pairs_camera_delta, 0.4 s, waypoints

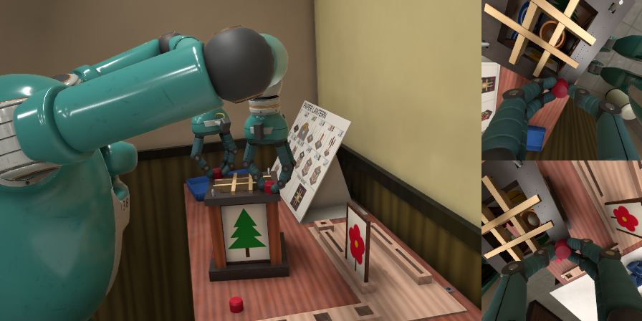R 59 46 926, 8 96 28, 91 5 -42, 14, tips 0 -16 145, 12 16 146, -12 15 146. L -57 22 1045, 9 96 27, -89 20 -42, 14, tips 0 16 145, 12 -15 146, -12 -15 146. Base. Camera 506, -9 -96 -27

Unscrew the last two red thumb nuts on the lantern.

R: position x=+1 y=-2 z=-3 rotation rx=-4.3 ry=-53.4 rz=-15.5 grip=-14 thumb thumb_x=+0 thumb_y=+27 thumb_z=-14 index index_x=+0 index_y=-21 index_z=-9 middle middle_x=+0 middle_y=-19 middle_z=-8 | L: position x=+1 y=-1 z=+0 rotation rx=-4.9 ry=-53.2 rz=-15.2 grip=-14 thumb thumb_x=+0 thumb_y=-27 thumb_z=-15 index index_x=+0 index_y=+21 index_z=-9 middle middle_x=+0 middle_y=+21 middle_z=-9 | base forward=+0 left=+0 turn_left=+0.0
